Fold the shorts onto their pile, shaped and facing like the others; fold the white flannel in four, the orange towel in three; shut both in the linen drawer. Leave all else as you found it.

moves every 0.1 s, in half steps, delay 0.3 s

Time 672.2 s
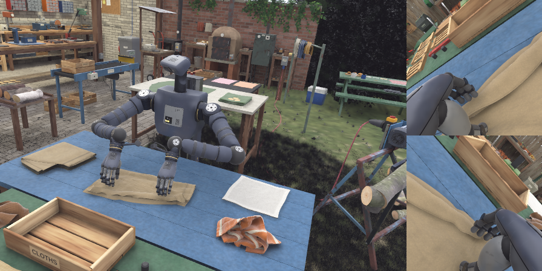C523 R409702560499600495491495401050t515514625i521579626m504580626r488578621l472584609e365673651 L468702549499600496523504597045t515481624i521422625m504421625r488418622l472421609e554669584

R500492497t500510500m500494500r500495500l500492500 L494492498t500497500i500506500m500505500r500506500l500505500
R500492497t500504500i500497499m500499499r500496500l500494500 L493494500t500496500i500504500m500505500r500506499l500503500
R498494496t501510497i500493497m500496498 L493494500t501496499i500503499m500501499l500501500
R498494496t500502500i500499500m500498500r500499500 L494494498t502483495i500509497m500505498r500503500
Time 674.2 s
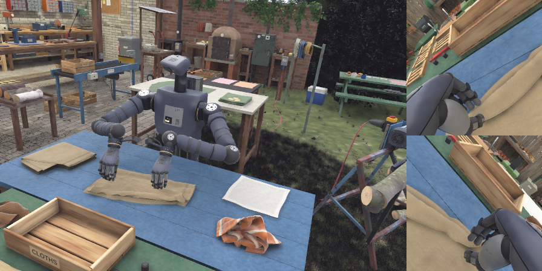C523 R408696556499600495491495401014t515532624i521561625m504562625r488562622l472564609e366669647 L462696547499600496523504597014t515468624i521439625m504439625r488438622l472436609e547667581

R516500499500498500500 L513500499500502500500
R534500497 L527502497500504500500
R551500494503496500500 L541502494500504500500
R561502493503494500500 L549504493503506500500
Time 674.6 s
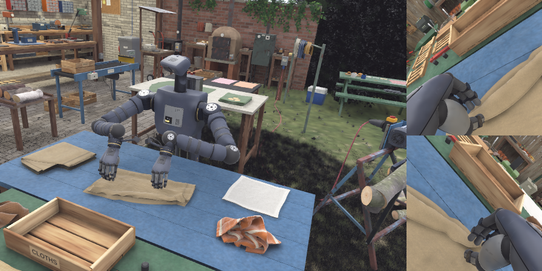C523 R408695556499600495491495401014t515532624i521561625m504562625r488562622l472564609e366669647 L462695547499600496523504597014t515468624i521439625m504439625r488438622l472436609e547667581

R565506491502492501500e531496473 L552504492503508500500e558484518
R565508491500492500500 L552506492500508500500
R559508492501492498500 L547508492500508500500
R552510495503494500500 L542512493503508500500
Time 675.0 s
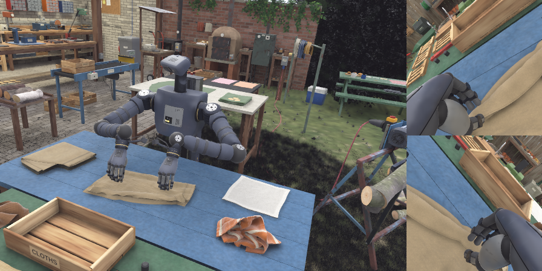C523 R420696555500600497495497400014t515532624i521561625m504562625r488562622l472564609e371670643 L471696546499600497528503596014t515468624i521439625m504439625r488438622l472436609e555666584

R542512495503494500500 L533514494503508500500
R532516496501492498500 L528516495503510500500
R524518497500492500500 L519516497503510500500
R516520499502492501500 L511518498500508500500
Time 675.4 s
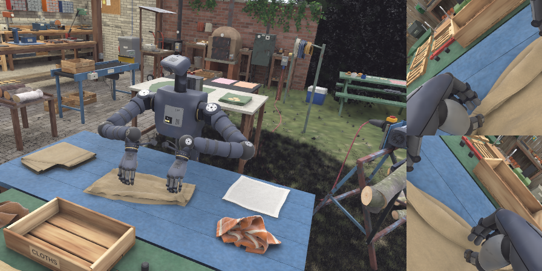C523 R432698554500600498500498400014t515532624i521561625m504562625r488562622l472564609e378670638 L480698544499600498533502594014t515468624i521439625m504439625r488438622l472436609e566663588

R508526499 L506524499500504500500
R500530500 L502532501
R499530502 L499530502
R499526502 L499526502
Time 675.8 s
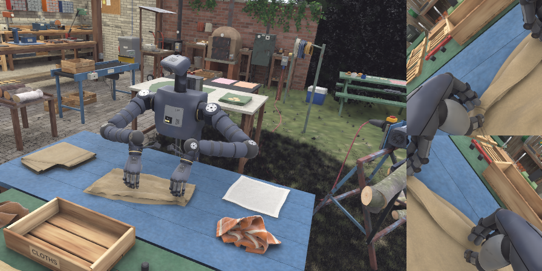C523 R437702553500600499506499400014t515532624i521561625m504562625r488562622l472564609e381671636 L484702544499600499539502592014t515468624i521439625m504439625r488438622l472436609e571663591

R500516500 L500516500
hold
L500502500
Ri500500501 Lt500500501m500499501
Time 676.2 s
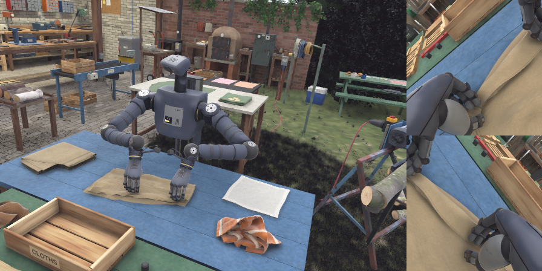C523 R437708553500600499506499400014t515532624i521561625m504562625r488562622l472564609e382674637 L484708544499600499539501592014t515468624i521439625m504439625r488438622l472436609e571665592

hold
R500502500 L500504500
R500504500 L500506500t500499500
R500506500
L500506500
Ri501501500m499500500 Lm499498501
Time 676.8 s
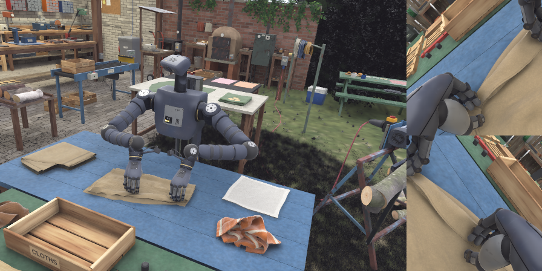C523 R437708553500600499506499400014t515532624i521561626m504562625r488562622l472564609e382675637 L484708544499600499539501592014t515468625i521439625m504439625r488438622l472436609e571665593

R500506500
L500506500
Ri500501500 Lt499500499i500499500
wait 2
Rt500496500i500506500m501504500r500504500l500504500 Lt500504500i500494501m500493502r500496500l500496500
R500506497t500486500i500516500m501514500r500511500l500512500 L500508497t500514500i501484500m501482501r500490500l500489500
R499506494t500474499i500527498m501521499r500517500l500518501 L499508494t500526499i501473499m501473500r500483500l500481500
R500506493t500464498i500536497m501529499r500523500l498524499 L499508492t501536498i500464497m501465498r500477500l500479500
